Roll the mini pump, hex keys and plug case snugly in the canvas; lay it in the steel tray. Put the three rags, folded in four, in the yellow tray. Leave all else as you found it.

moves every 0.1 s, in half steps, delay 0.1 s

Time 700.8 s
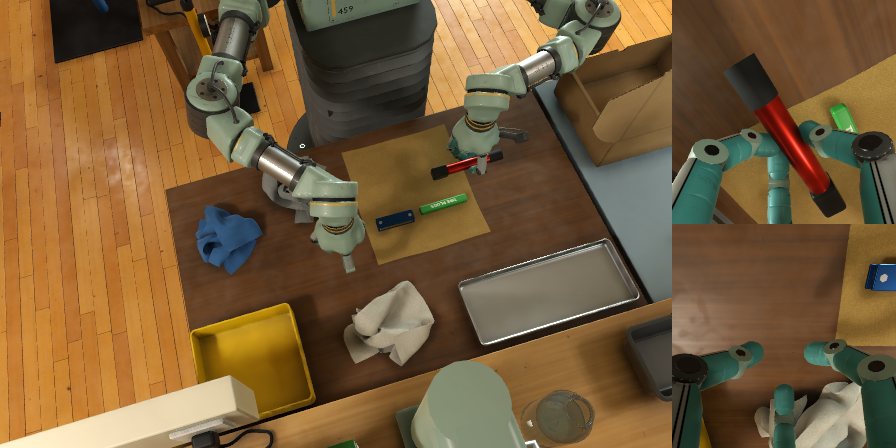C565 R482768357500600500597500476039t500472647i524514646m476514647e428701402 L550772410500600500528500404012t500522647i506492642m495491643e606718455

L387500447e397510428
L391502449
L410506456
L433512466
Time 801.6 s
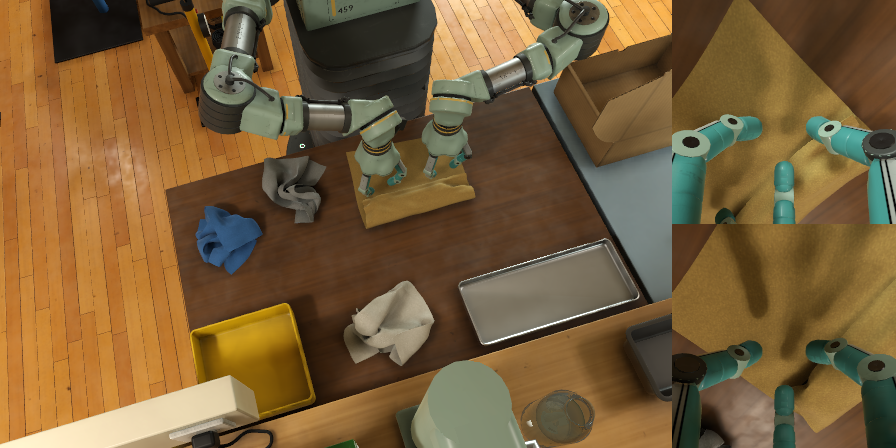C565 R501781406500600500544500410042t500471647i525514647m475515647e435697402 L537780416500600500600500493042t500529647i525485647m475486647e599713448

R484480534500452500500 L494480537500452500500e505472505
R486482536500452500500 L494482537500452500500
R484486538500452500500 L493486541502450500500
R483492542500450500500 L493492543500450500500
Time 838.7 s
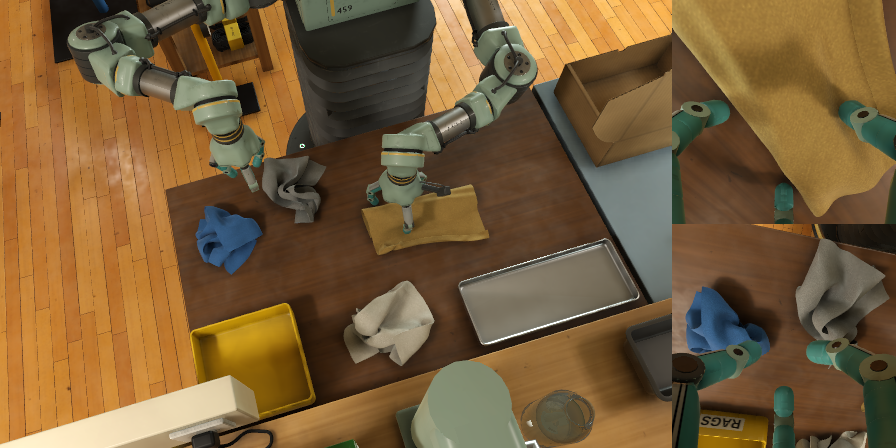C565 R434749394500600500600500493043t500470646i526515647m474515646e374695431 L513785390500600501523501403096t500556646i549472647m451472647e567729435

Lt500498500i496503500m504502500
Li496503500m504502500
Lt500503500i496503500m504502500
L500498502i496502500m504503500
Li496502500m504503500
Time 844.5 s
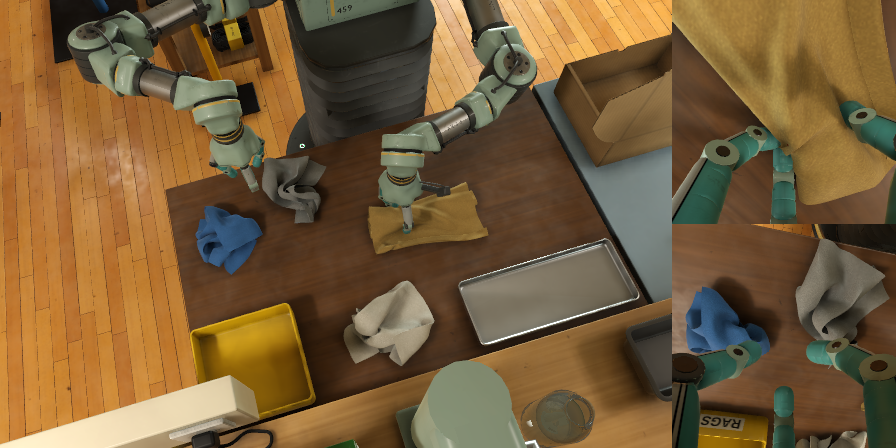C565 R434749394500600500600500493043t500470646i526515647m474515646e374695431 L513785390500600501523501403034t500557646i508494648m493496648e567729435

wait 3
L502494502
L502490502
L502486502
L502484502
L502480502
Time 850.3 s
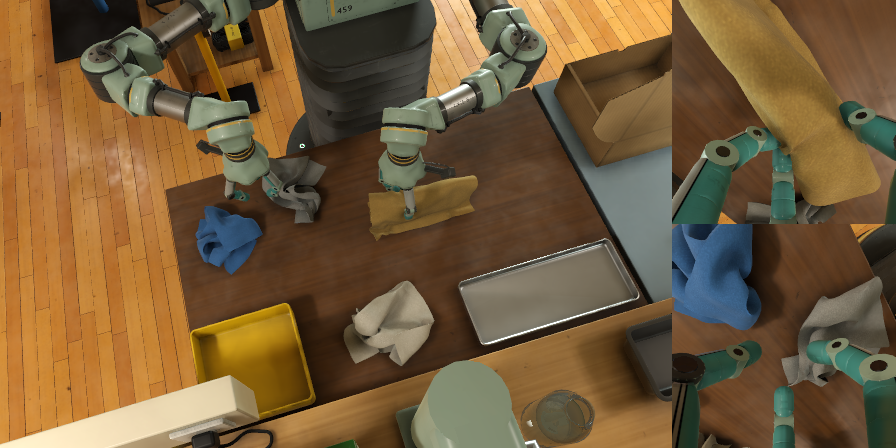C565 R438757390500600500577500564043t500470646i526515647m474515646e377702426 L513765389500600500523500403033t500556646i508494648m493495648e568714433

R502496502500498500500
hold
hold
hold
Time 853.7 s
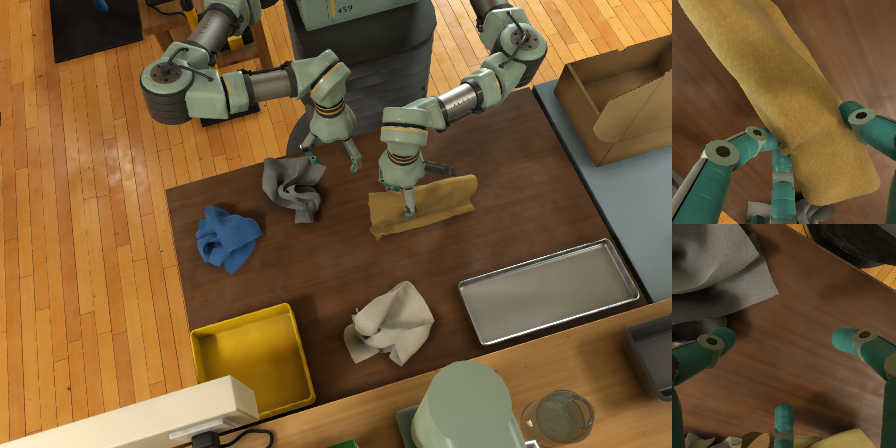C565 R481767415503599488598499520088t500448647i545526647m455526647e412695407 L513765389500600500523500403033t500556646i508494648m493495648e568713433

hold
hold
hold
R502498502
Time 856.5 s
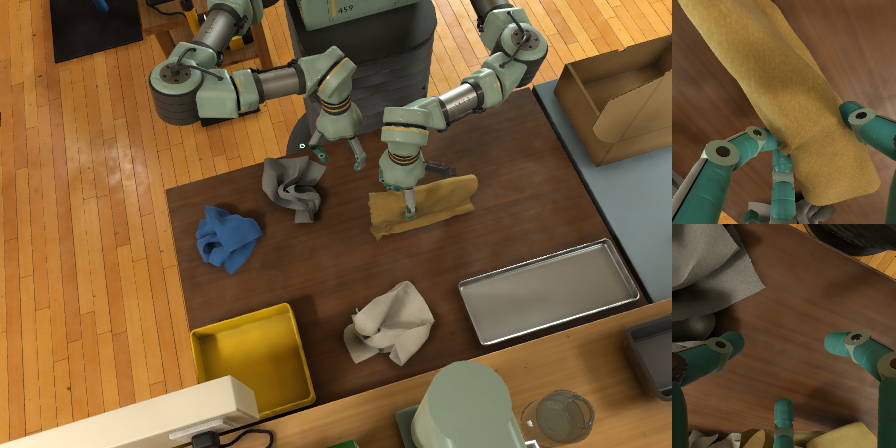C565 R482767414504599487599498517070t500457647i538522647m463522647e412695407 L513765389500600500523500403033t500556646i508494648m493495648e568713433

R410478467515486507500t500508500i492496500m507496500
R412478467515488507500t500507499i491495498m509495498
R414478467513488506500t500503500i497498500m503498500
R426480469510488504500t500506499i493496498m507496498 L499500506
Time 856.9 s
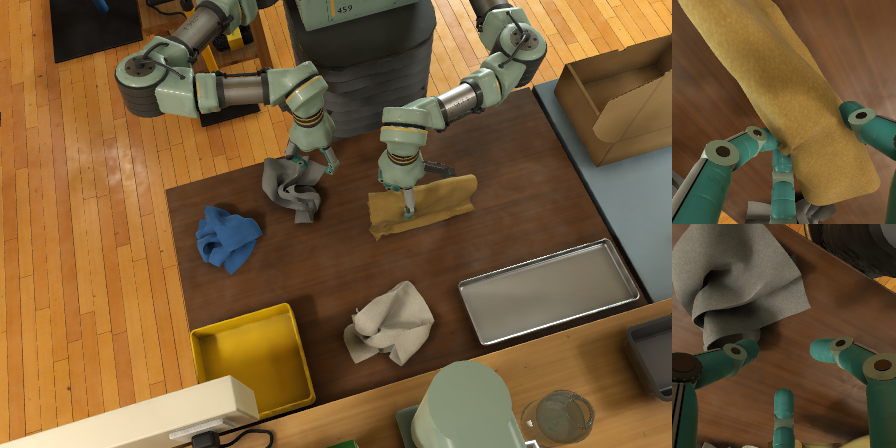C565 R467764409502600496597499524047t500469647i528516647m472516647e397696413 L513765389500600500523500403033t500556646i508494648m493495648e568713433

R440484474506486503500t500512496i486492495m514492495 L497506508
R451488476502486502500t500502499i497498499m503498499 L494512509
R459490477500486502500t500496501i504502502m496502502 L494514509
R461490477500488502500 L494516509
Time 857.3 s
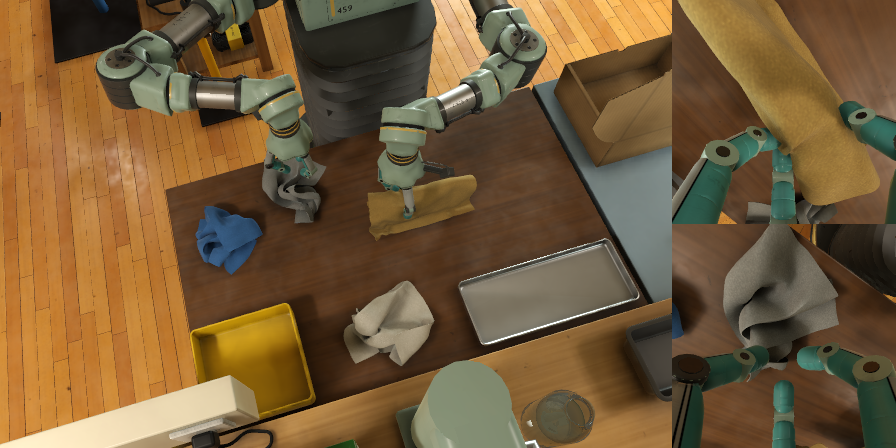C565 R457762405501600500595499530025t500478644i517510643m483510643e388697419 L513766390500600500523500403033t500556646i508494648m493495648e568714433

R461490477500488500500m495503502 L494516509
R461490477500488500500 L494516511
R461492477500488500500 L492514511
R461492477500486500500 L492514511
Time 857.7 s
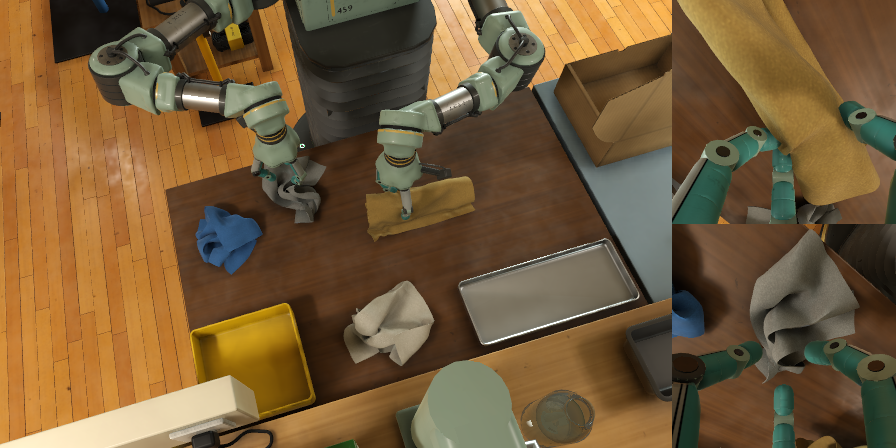C565 R450761401500600500593500537041t500471646i525514647m475514647e383699422 L512769391500600500523500403033t500556646i508494648m493495648e568716433

R463492480500488502500 L494516509
R474492486 L494516509
R485494493498494502500 L494516509
L494514509
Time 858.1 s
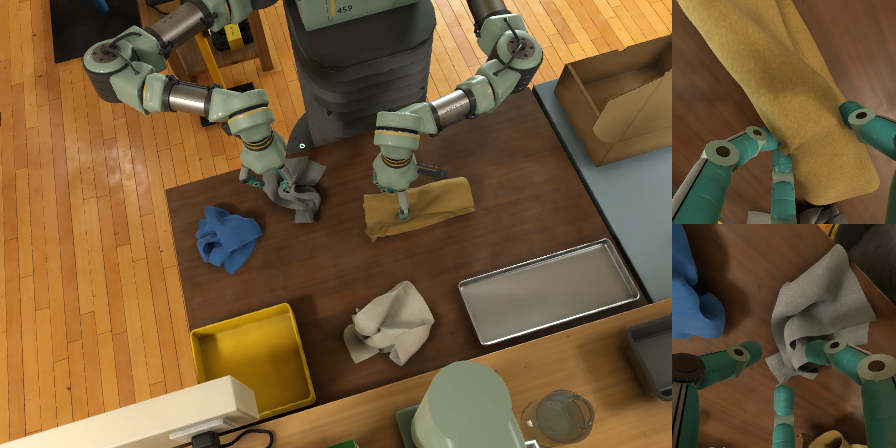C565 R445760397500600501590500543041t500471646i525514647m475514647e380700424 L510772392500600500523500403033t500556646i508494648m493495648e567719433

L496514510
R502496502500500500500 L496514510
L496514512
L494514511
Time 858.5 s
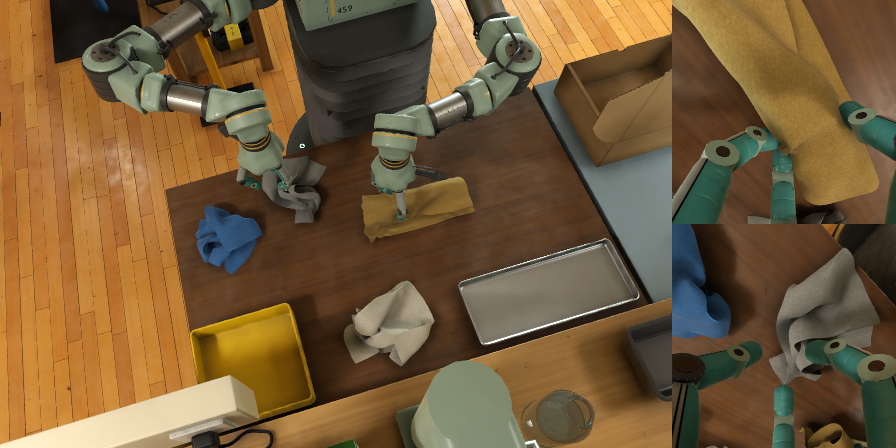C565 R444760397500600500590500544041t500471646i525514647m475514647e379700425 L509775393500600500523500403033t500556646i508494647m493495648e567721433

L494514509
L494514509
L496514510
L496512510
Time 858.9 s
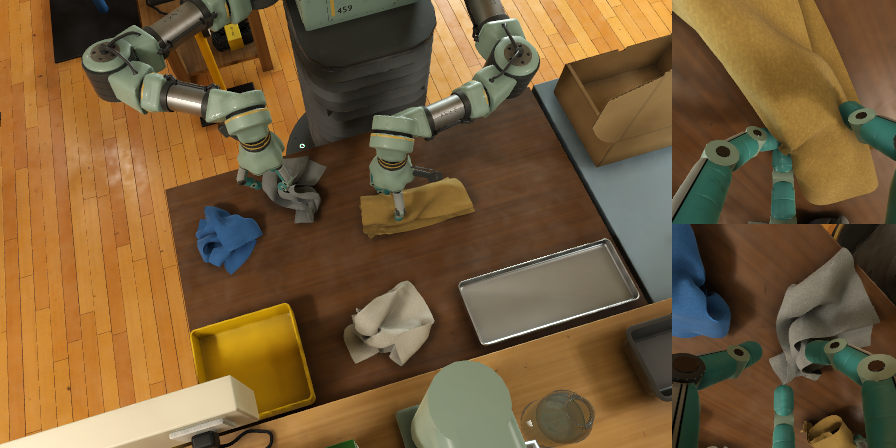C565 R444760396500600500590500544041t500471646i525514647m475514647e380700425 L508777394500600500523500403033t500556646i508494647m493495648e567722434

L496512510
L497510508
L497510508
L497510508
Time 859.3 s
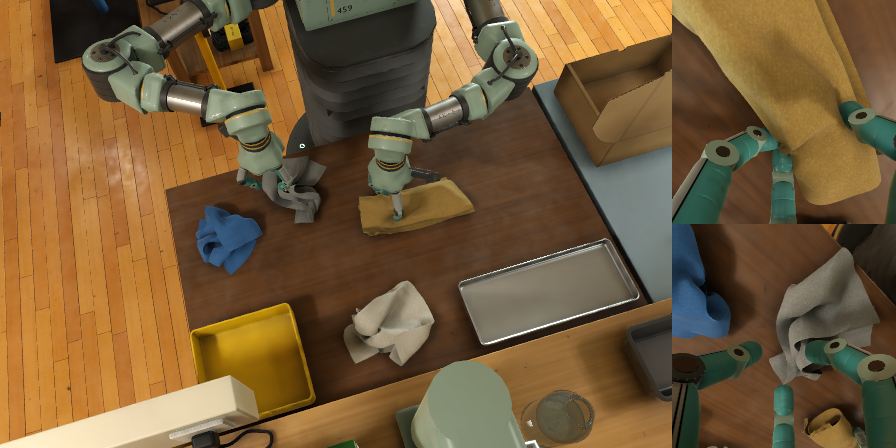C565 R444760396500600500590500544041t500471646i525514647m475514647e380700425 L508780395500600500523500403033t500556646i508494647m493495648e567724434

L499512508
L499512508
L499510508
L499508506
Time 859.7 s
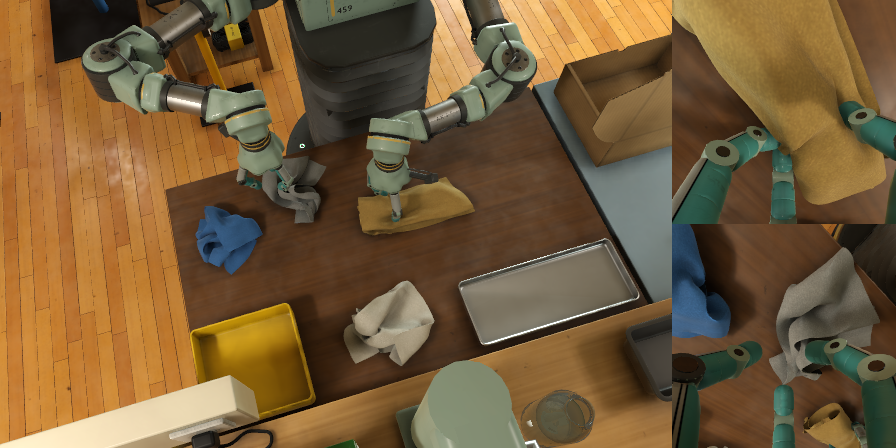C565 R444760396500600500590500544041t500471646i525514647m475514647e380700425 L507782396500600500523500403033t500556646i508494647m493495648e566726434

L499506504
L500504502
L502504502
hold
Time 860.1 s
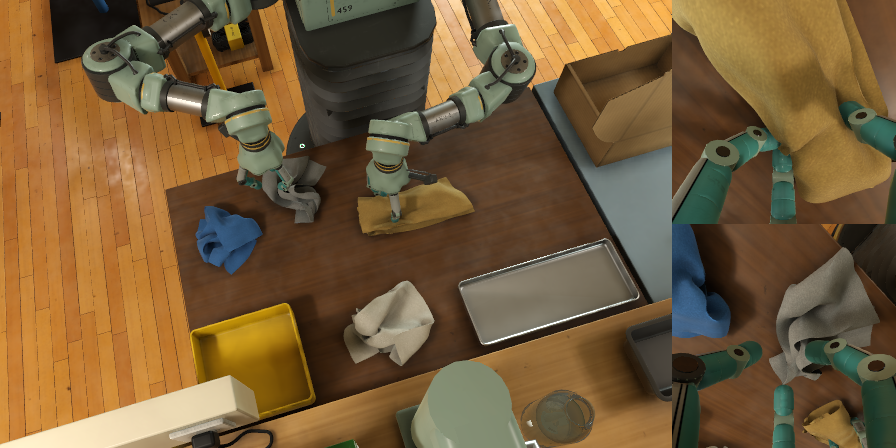C565 R444760396500600500590500544041t500471646i525514647m475514647e380700425 L507784396500600500523500403033t500556646i508494647m493495648e566727434

hold
hold
hold
Lt500511499i506497500m494497500
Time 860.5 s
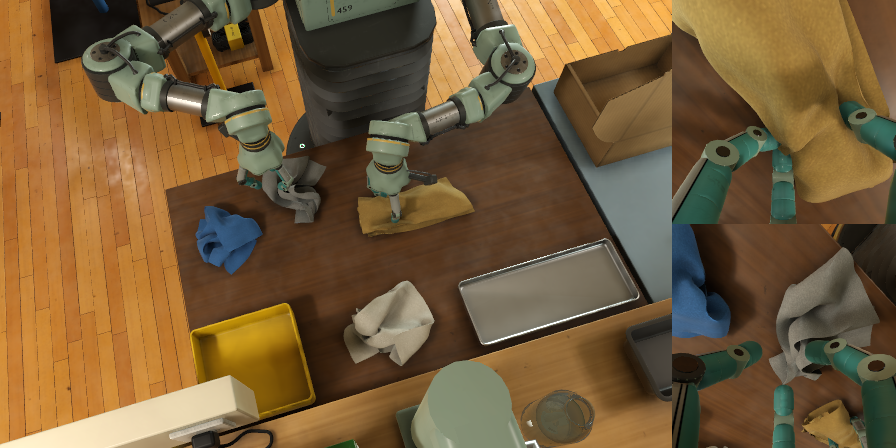C565 R444760397500600500590500544041t500471646i525514647m475514647e380700425 L507784396500600500523500403033t500556646i508494647m493495648e566728434

Lt500515498
Lt500516498
Lt500504500i506497500m494497500
Lt500495501i506497499m494497499
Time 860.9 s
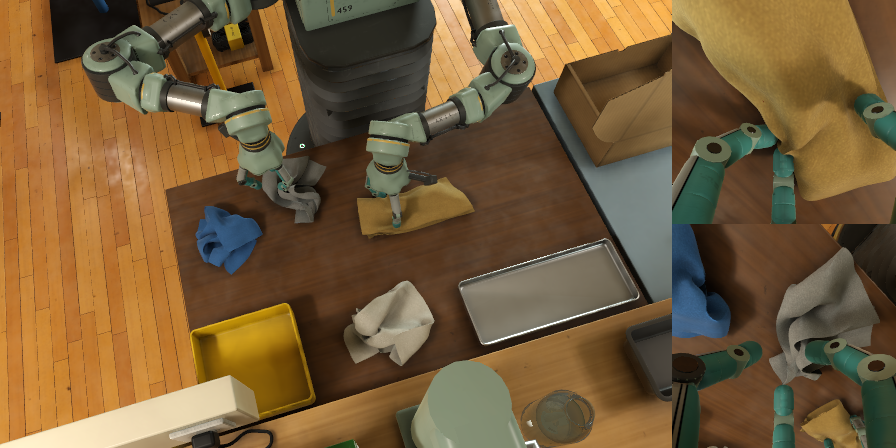C565 R444760396500600500590500544041t500471646i525514647m475514647e380700425 L507784396500600500523500403050t500571644i513492647m488493648e566728434

Lt500491502i506497499m494497499
Li507497500m494497499
Lm494497500
hold
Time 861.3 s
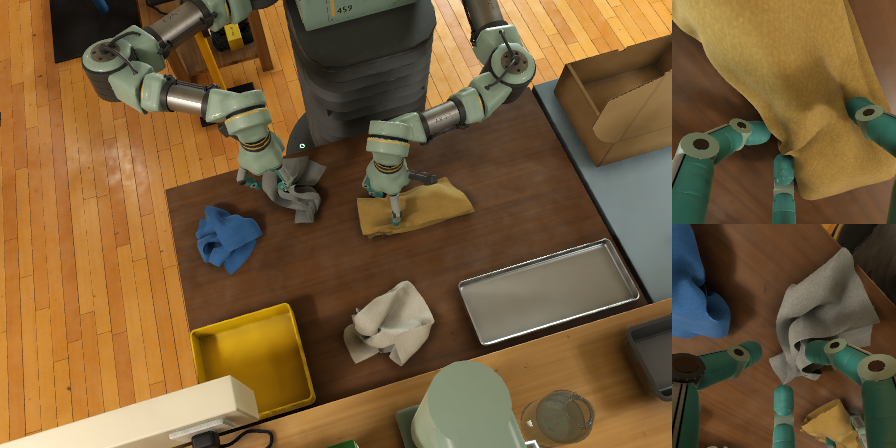C565 R444760396500600500590500544041t500471646i525514647m475514647e380700425 L507784396500600500523500403055t500563646i519489646m482490646e566728434

hold
hold
Ri499500500m501500500 L502484502t500491500i503498500m497498500
Rt500503499i495497498m505497498 L502472502t500483500
Rt500499500i499500500m501500500 L504462501t500484500
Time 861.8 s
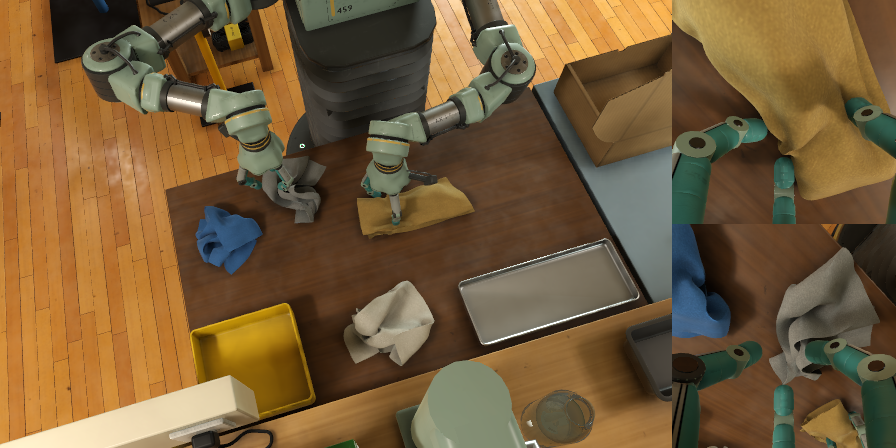C565 R444760396500600500590500544041t500471646i525514647m475514647e380700425 L507784396500600500523500403058t500561647i522488647m478488647e566728434

R502498502500502500500t500501500i501500500 L506458501500498500500t500488500
R508498499500510500500t500500501m498501501 L510458500500488500500t500488500e504480499
R517500497500520500500 L517458497500476500500t500488500e508474499
R525500496500526500500 L521460495500466500500t500488500
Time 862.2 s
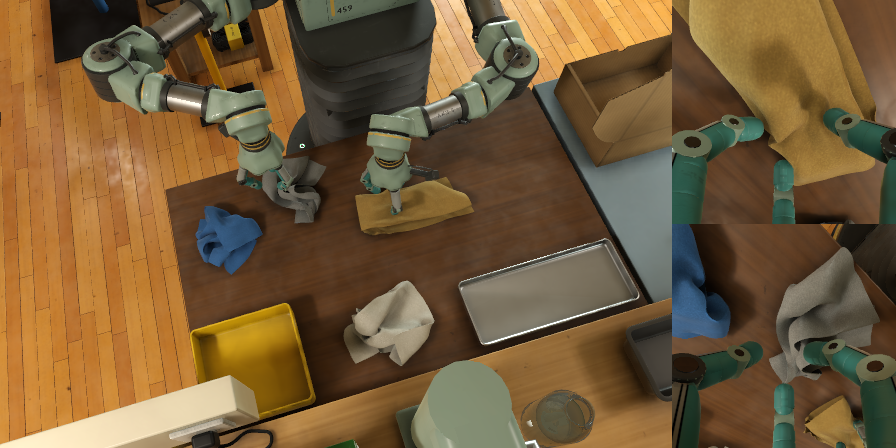C565 R444760396500600500591500543039t500472646i524513646m477514646e380700425 L507779396500600500524500403050t500543647i524486647m476486647e567723434

R529500495500530500500 L523462494500460502500t500497500i498501500m502501500
R532500493500530500500 L525470496500456502500t500493497i486508495m514508495
R534502490498528500500 L525482498500452500500t500496500i500499500m499500500
R537504488498528500500 L526490500500450500500t500495499i497502498m503502498
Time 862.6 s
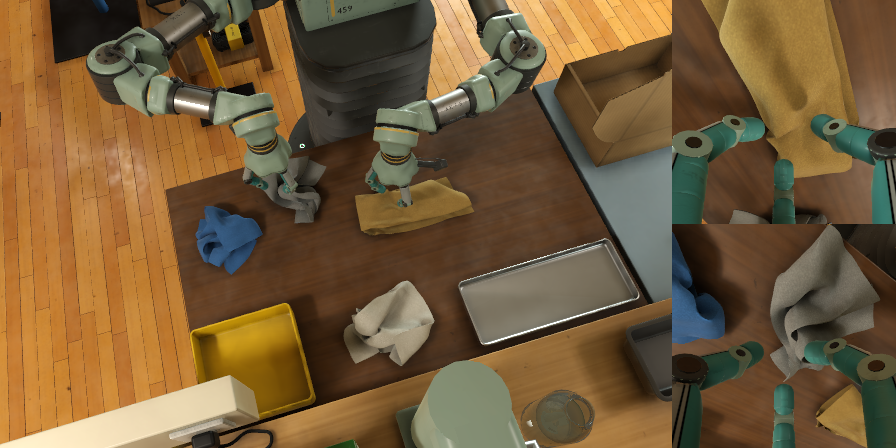C565 R448760395500600501596500529039t500472647i524514646m476514647e383699422 L510773395500600500542500409038t500533646i521488646m479488646e569718434

R538504488500526500500 L526494500500448500500t500498501i507496502m492496502
R538506490500526500500 L529496499500448500500
R538504488500524500500 L529496499500448500500
R538504488500526500500 L526496500500450500500m498499501
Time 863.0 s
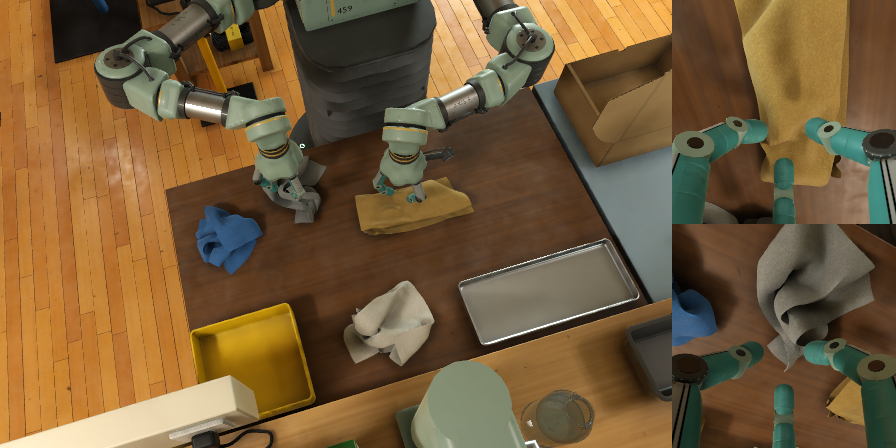C565 R453761393500600500599500515039t500472647i524514646m476514647e388698419 L514772394500600500565500424037t500528646i522487646m478487646e573715435

R538504488500526500500 L526498500500450500500
R538504488500526500500 L526498500500450500500
R537506488500526500500 L529496499500448500500
R538506488498526500500 L529496499500448500500
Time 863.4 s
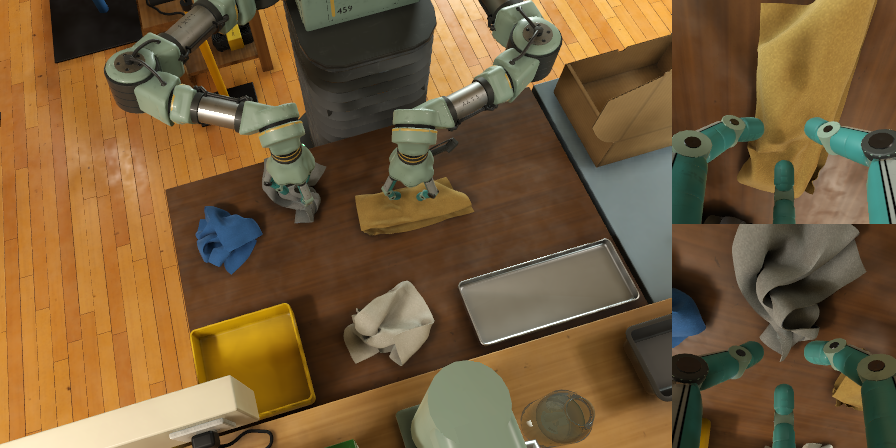C565 R459762391500600500600500501039t500472647i524514646m476514647e393697415 L518772394500600500583500444040t500528646i524486646m476486647e576712436

R538506488498526500500 L529496499500448500500
R538504488498524500500 L527496498500450500500
R538504488500524500500 L526498500500450500500
R538504488500524500500 L526498500500450500500
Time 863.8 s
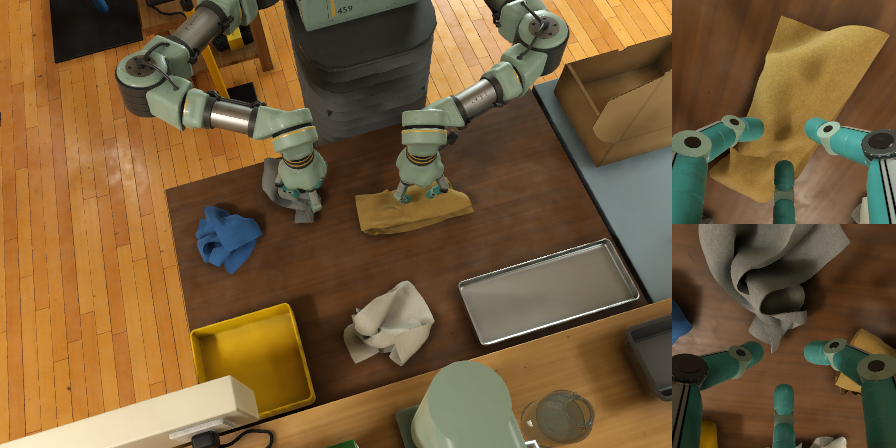C565 R465764388500600500599500487039t500472647i524514646m476514647e399696412 L523772393500600500595500469040t500528646i524486646m476486647e578710437

R537504488500526500500 L528498501500448500500
R538504488500526500500 L529496499498448500500
R538504488500526500500 L527496498498448500500
R538504488500526500500 L526496500500450500500
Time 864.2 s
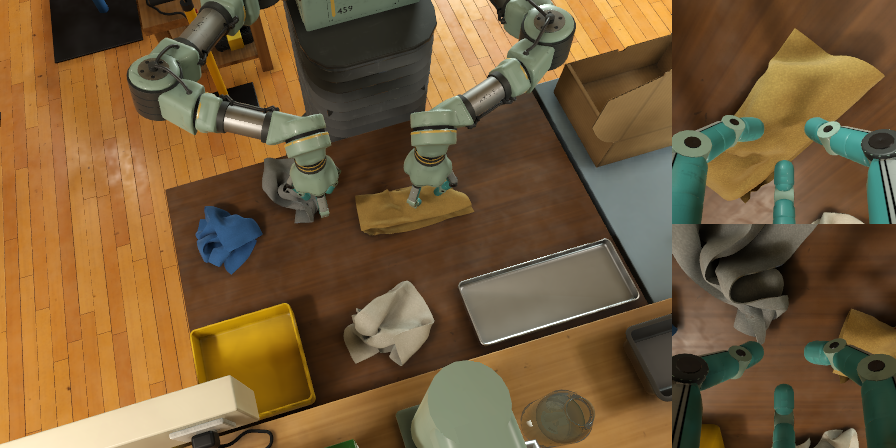C565 R470765386500600500597500474039t500472647i524514646m476514647e405695410 L527772393500600500600500496040t500528646i524486646m476486647e581707438

R538504488498526500500 L526496500500450500500
R537504488498526500500 L528496501500450500500
R538504488498526500500 L529496499500448500500
R537506488500526500500 L527498498500448500500
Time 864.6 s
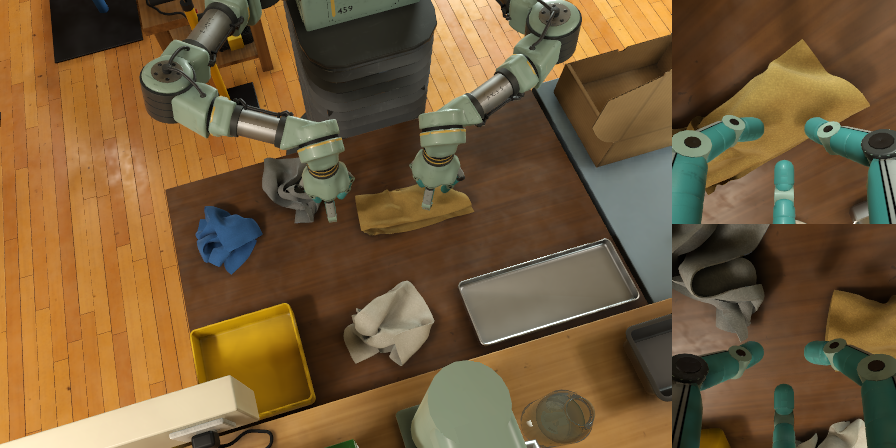C565 R476766384500600500592500461039t500472647i524514646m476514647e411695408 L531772392500600500597500523040t500528646i524486646m476486647e583705439

R538506488500526500500 L527498498500448500500
R537506488500526500500 L527496498500450500500
R538504488500524500500 L528496501500450500500
R537504488500524500500 L526496500500448500500
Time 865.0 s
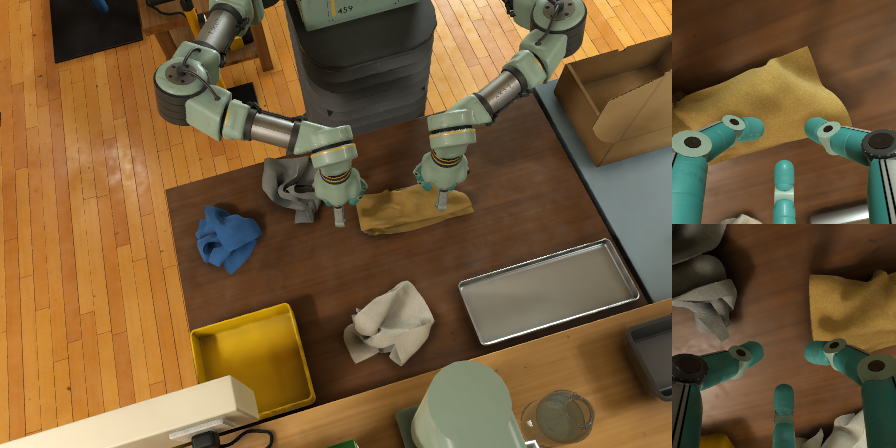C565 R482767382500600500586500449039t500472647i524514646m476514647e417694406 L535772392500600500587500549040t500528646i524486646m476486647e585702440

R536504490500524500500 L526498500498448500500
R534506491500526500500 L520498499498450500500
R529508495498528500500 L514500498500450500500
R527508496498528500500 L511502498500452500500
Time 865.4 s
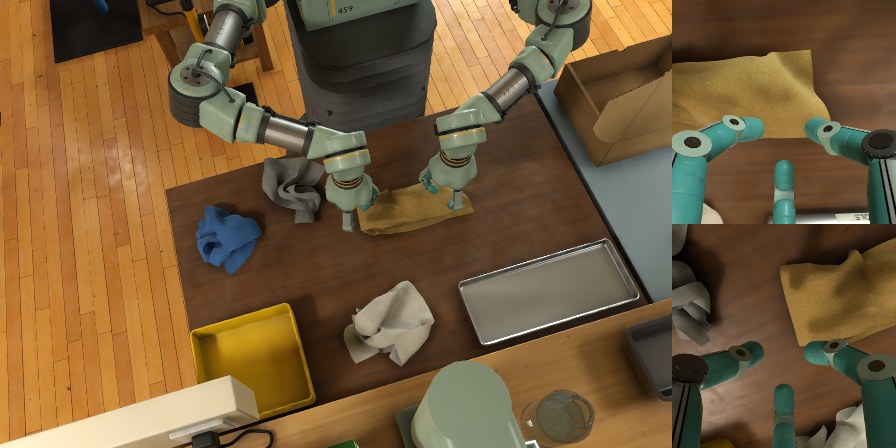C565 R487769380500600500578501438039t500472647i524514646m476514647e423694404 L539772391500600500571500571040t500528646i524486646m476486647e587700442

R523508498498528500500 L509502497500452500500
R523508498500528498500 L509502497500452500500
R522508500500530500500 L509502497500452500500
R522508500500530500500 L509502497500450500500
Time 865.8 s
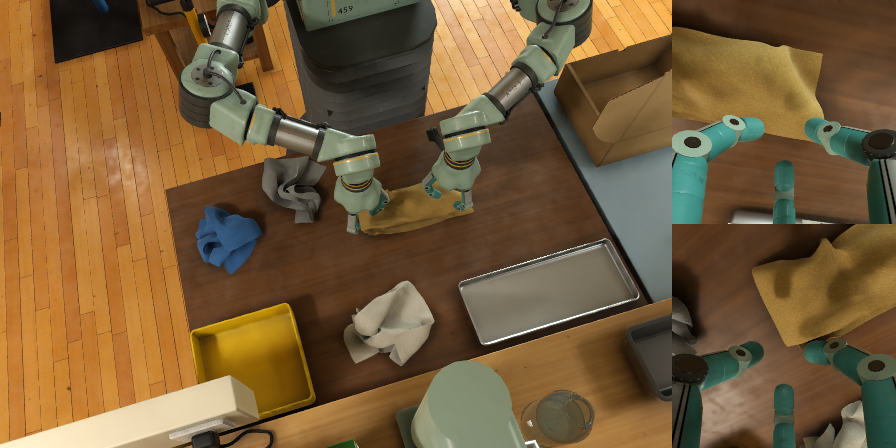C565 R491770379500600500568500427039t500472647i524514646m476514647e427694404 L540773391500600500550500586040t500528646i524486646m476486647e587699442

R524508500500528500500 L509502497498450500500
R525508498500528500500 L509502497498450500500
R523508498500528500500 L507502497500452500500
R522508500500528500500 L507502497500452500500
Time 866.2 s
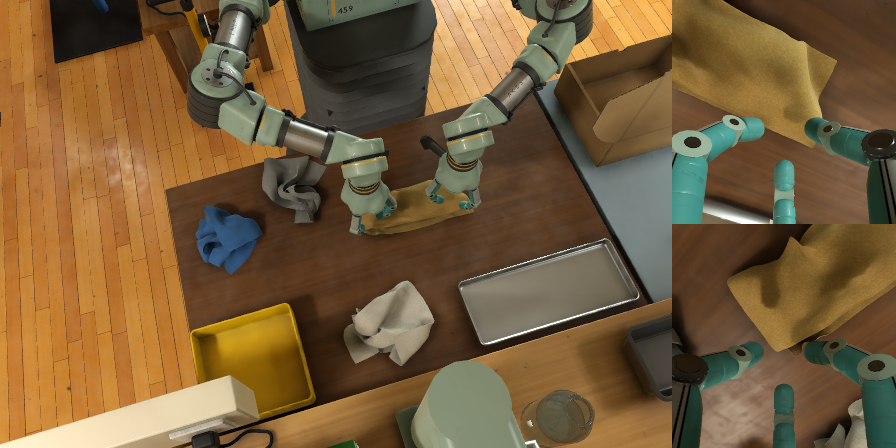C565 R495772378500600500556500417039t500472647i524514646m476514647e432694403 L541773390500600500526500597040t500528646i524486646m476486647e586697442

R522508500500528500500 L507502497500452500500
R524508500500528500500 L508502499500452500500
R525508498498528500500 L508502499500452500500
R523508498498528500500 L509502497500452500500
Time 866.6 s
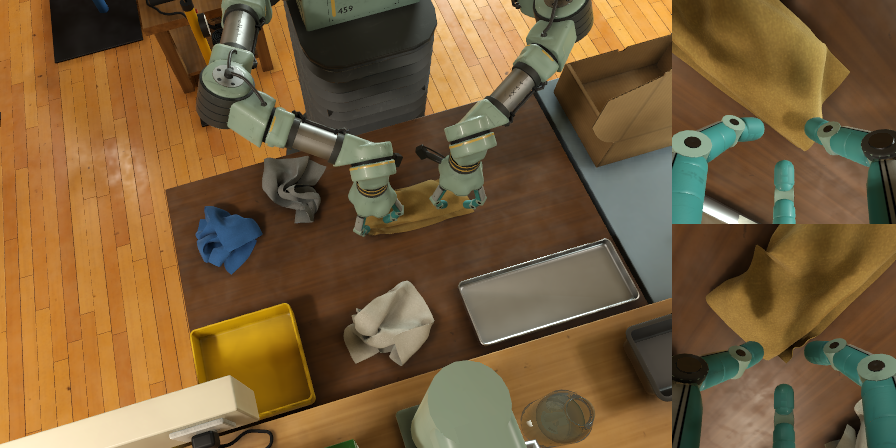C565 R499774378500600500543501410039t500472647i524514646m476514647e436694403 L543774389500600500500500600040t500528646i524486646m476486647e585695442

R522508500498528500500 L507502497498454500500
L504500499498466500500
R508502501500512500500
L498496502500490500500
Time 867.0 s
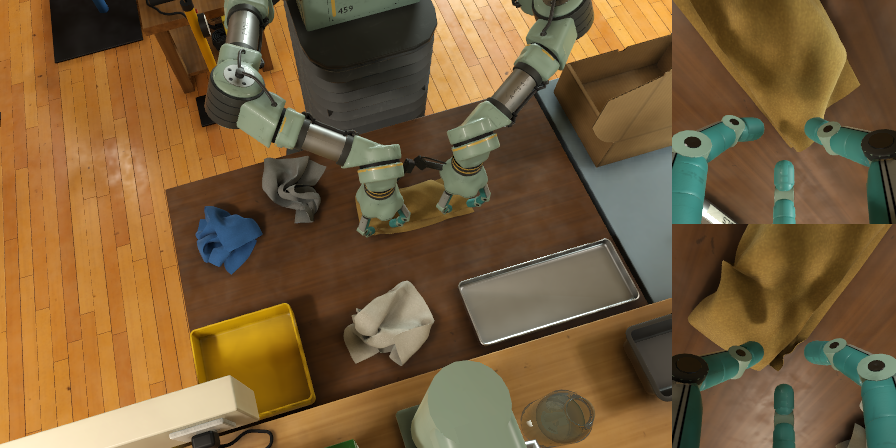C565 R502775377499600500529500404039t500472647i524514646m476514647e440694403 L544775388500600500477500597040t500528646i524486646m476486647e585694442

hold
hold
hold
R505504495t500505500i497499500m503498500 L503502494t500497500i497502500m504502500
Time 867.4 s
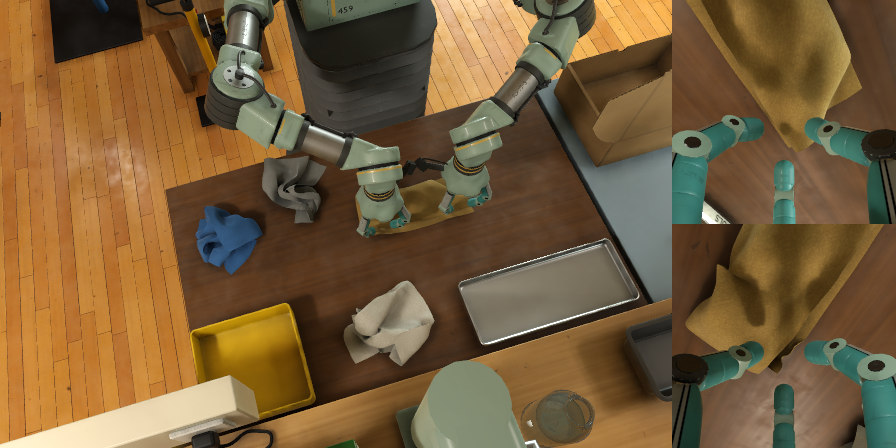C565 R502775377501600501527501404039t500472647i524514646m476514647e439694403 L544775388499600499473500596040t500528646i524486646m476486647e586694442

R507510485i496498500m504498500 L508510487t500496500i496502500m505503500
R506516475t500505500m504498500 L513516482t500496500i496502500
R505518470t500501500i499500500m501499500 L515518480t500501500i499500500m502501499
R504522478t500505498i495497498m505497498 L513522486t500496499i494503498m506503498
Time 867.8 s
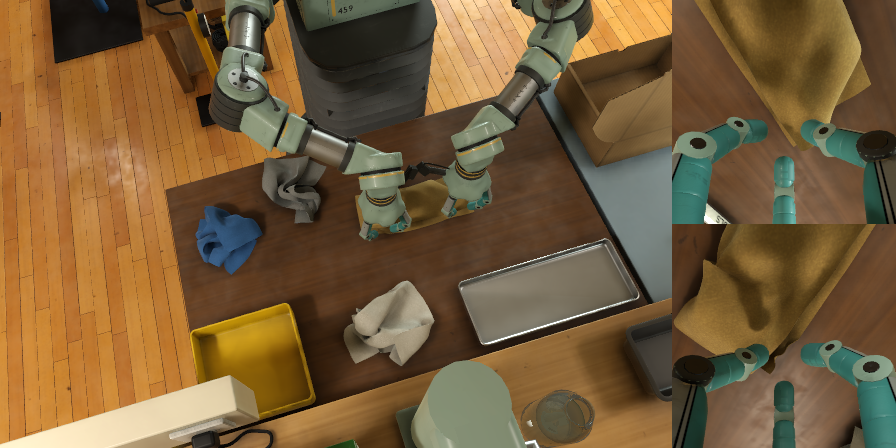C565 R503777374500600501527500404031t500477647i521512646m480512647e441696402 L546777386500600500473500596031t500524646i520488647m480489647e585695442

R500524488t500501500i498499500m501499500 L507526493t500498500i499501500m501500500
R501528496t500503499i497498499m503498499 L502528500t500497499i496503498m504502498
R500528500t500498501i500500501m499501501 L500530502t500494498i492505496m509505496
R500526502 L500526502t500500501i499501500m501501500
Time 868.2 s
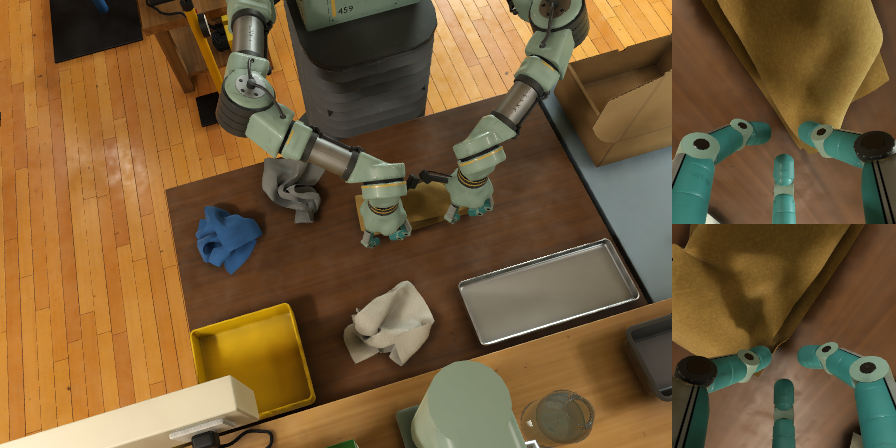C565 R503781372500600500527500404025t500480646i518511646m482510646e443699402 L547781385500600500472500596024t500522646i517490645m483490645e584699441

R500520502 L500520502t500498500i497501500m503502500
R500516502 L500516502t500503502i506497503m493496503
R499514504 L499514504
hold
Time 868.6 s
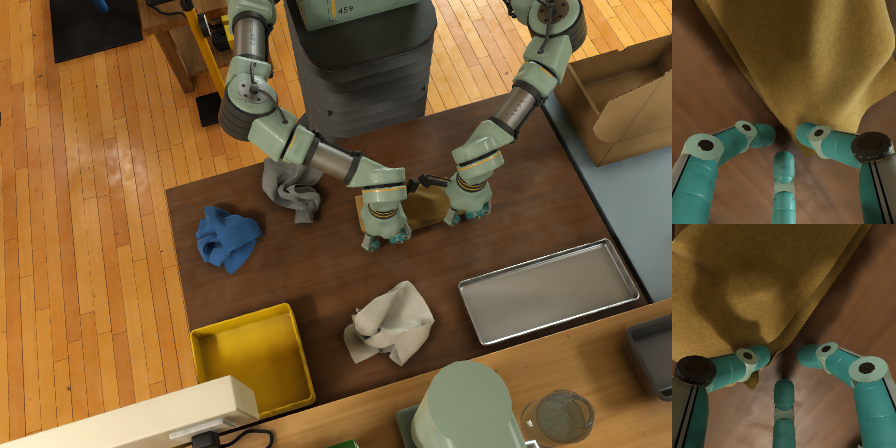C565 R503785372500600500527500404027t500478647i519511646m481511647e444702402 L547785385500600500472500596022t500521646i516491646m485491646e584701440

hold
hold
L500502502t500503501
hold
hold
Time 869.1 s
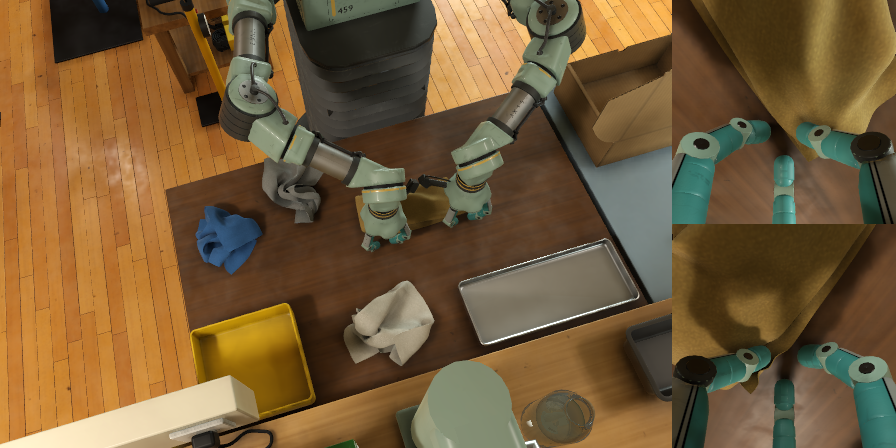C565 R503786372500600500527500404027t500479646i519511646m481511647e444703402 L547785385500600500472500596027t500520646i519489646m481489647e584702440

hold
Lt500504501
Rt500498500m499500500
Rt500500501i499499500m501499500 Lt500501501i499500500m501501500
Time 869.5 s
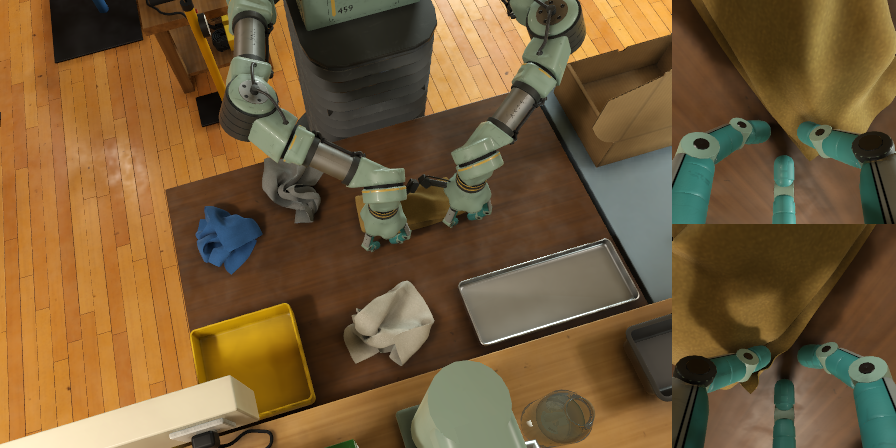C565 R503786372499600500527500404027t500479646i519511646m481511647e444703402 L547785385500600500472500596027t500521646i519489646m481489647e584702440

Rt500504500i496498500m504497500 L499502504t500497501i496502500m504502500
R497502506 L499502506t500496501
R497502508t500505500i496498500m504498500 L499502508t500496500i496502500m504502500
R497502508t500504500i496498500m504498500 L499502508t500495500i496502500m504503500
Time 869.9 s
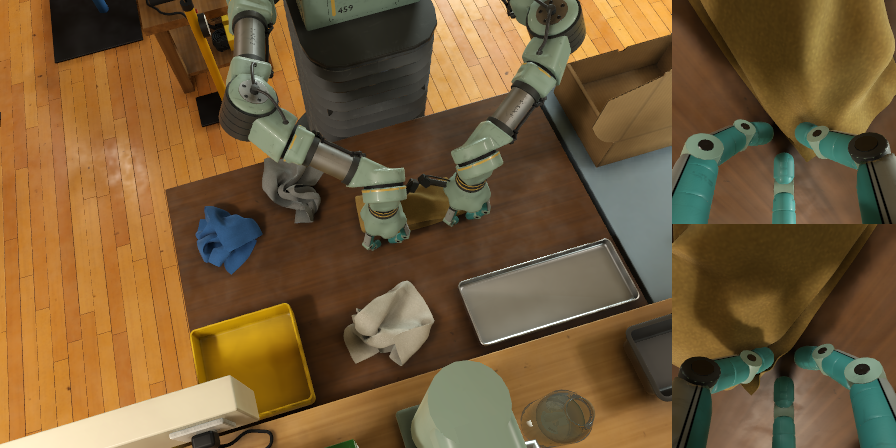C565 R503786372500600500527500404020t500482646i516509646m484509646e444703402 L546785385500600500472500596021t500519647i516491647m484491647e584702440

R496502510t500504500i496497500m504498500 L498502510t500495500i496502500m504503500
R496502510t500504500i496497500m504497500 L498502510i496502500m504503500
R496502512t500504500i496497500m504497500 L498502510t500496501i496503500m505502500
R496502510t500504500i496498500m504497500 L498502510t500496501i496503500m505502500
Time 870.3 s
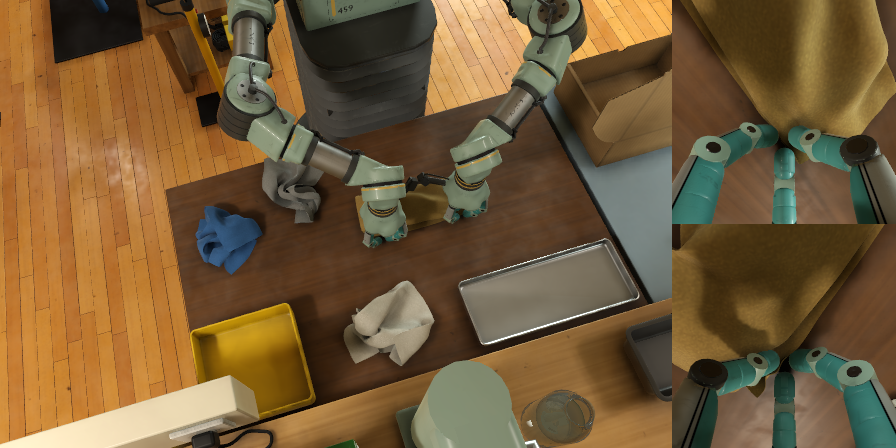C565 R503786373500600500527500404010t500487646i511507646m489507646e443702402 L546785386500600500472500596010t500513646i512493647m488494647e584702440

R496502510t500504500i496498500m504497500 L498502510t500496501i495503500m505503500
R496502510t500504501i496497500m504497500 L498502510t500495500i495503500m505503500
R496502510i496497500m504497500 Lt500495500i495503500m505504500
Rt500505500i496496500m505497500 Lt500495500i494504499m505504500
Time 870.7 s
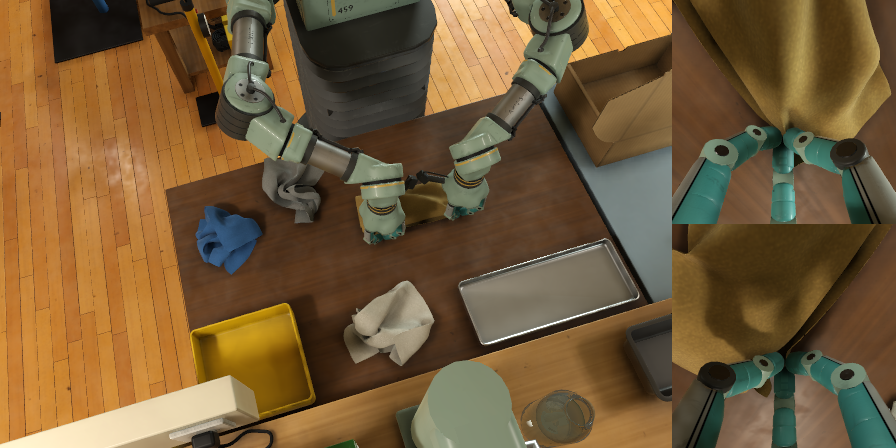C565 R503786374500600500527500404002t500491647i508506647m492505647e442702402 L546785387500600500472500596001t500508647i509494648m494496647e585701441

Rt500506499i495495499m506496499 L501504506t500494499i498502498m506504499
Rt500502499i498497499m506495499 Li496503498
Rt500508496i490493494m510493494 Lt500489494i485510491m515510490
Rt500517490i479486485m520487485 Lt500481488i475516482m525516480
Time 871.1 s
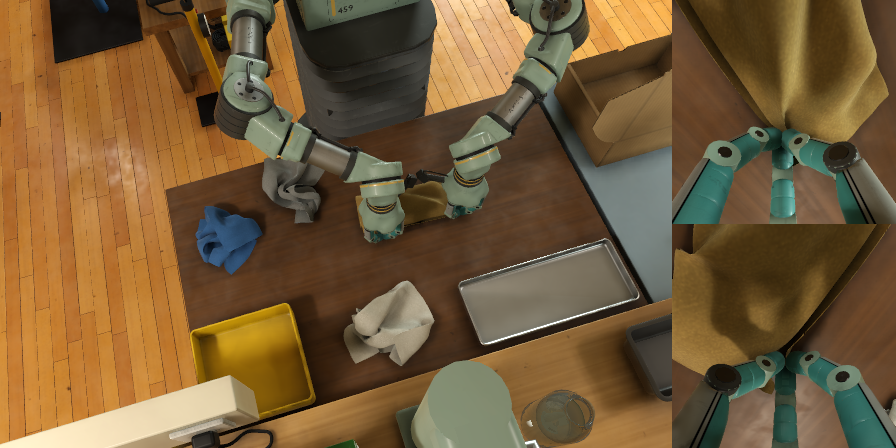C565 R502785374500600499527499404001t500491648i508506649m494505649e442701402 L546785388500600500472500596000t500505648i507495648m495495649e585701441

Rt500525485i471482476m528482476 Lt500476483i470518474m530519472
Rt500526484i470481475m527481475 Lm530519473
Rt500525484
Lt500477484i470518475
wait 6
R497498504 L501498504
R497492504 L499492504
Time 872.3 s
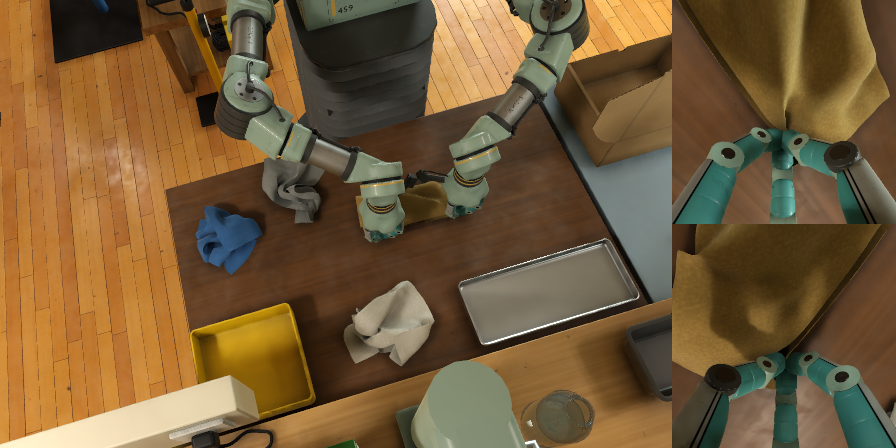C565 R503785375500600500527500404000t500493647i506505648m496504647e442702402 L546785388500600500472500596000t500505647i505496648m495496648e585701441

R498484502 L499484504
R498478502 L500478502
R499470504 L499470504
R499466506 L499466504
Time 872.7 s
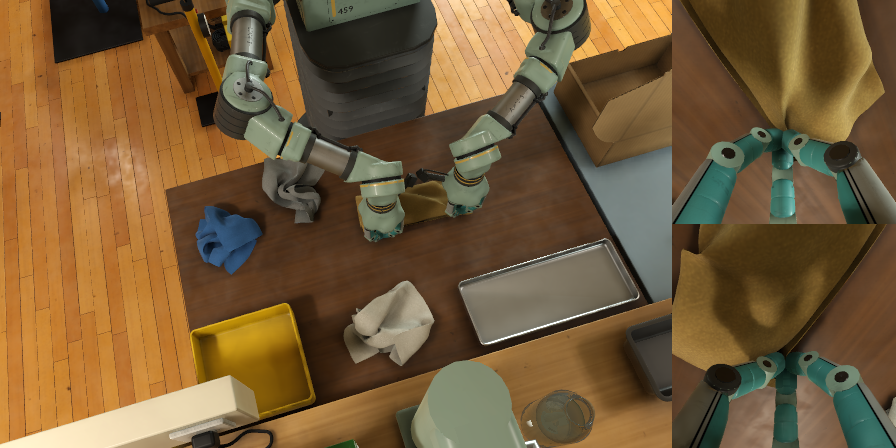C565 R502784374499600500527500404000t500493648i506505648m496504647e442701402 L546783388500600500472500596000t500505647i506496648m495496648e585700441

R499462506 L499464504
R499462504 L499464504
R499462504 L499462504
R499464504 L499464504
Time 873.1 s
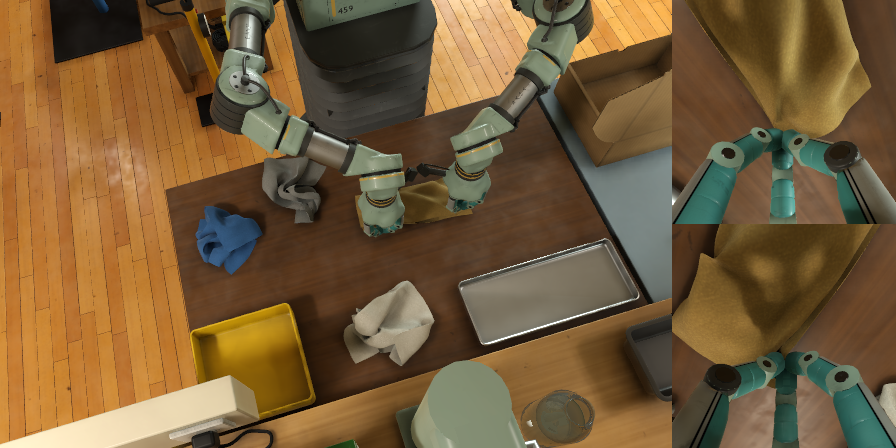C565 R502779375500600500527500404000t500493648i506505648m496504647e441697402 L546778388500600500472500596000t500505647i506496648m495496648e586697442

R499474504 L499472504t500493496i490506494m509507493
hold
Lt500493497i491506495m509506494
Lt500493496i491506494
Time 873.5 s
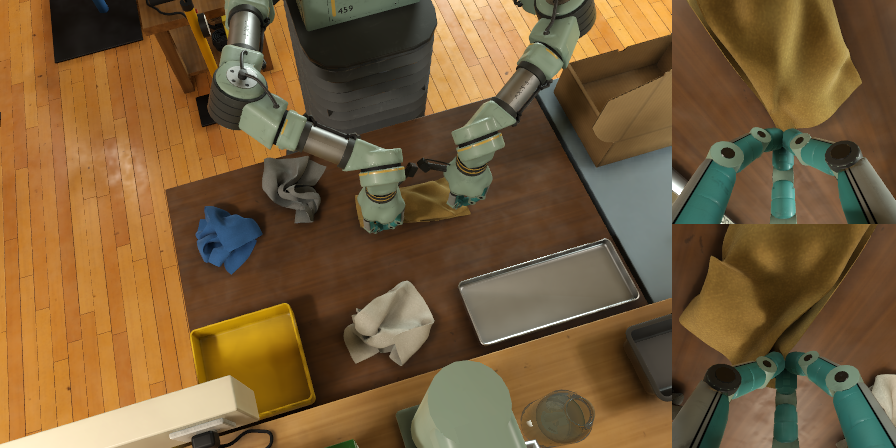C565 R502775375500600500527500404000t500493648i506505648m496504647e441695403 L546775388500600500472500596000t500506647i506496648m494496648e586694442

R500496502 Lt500497498i495503497m505503497
Li496502497m504503497
Li495503497m505503496
Lt500496498i494503497m506504496
R497498504 L497498504t500495498i493504497m507504496
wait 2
Lt500496497i494503496m506504496
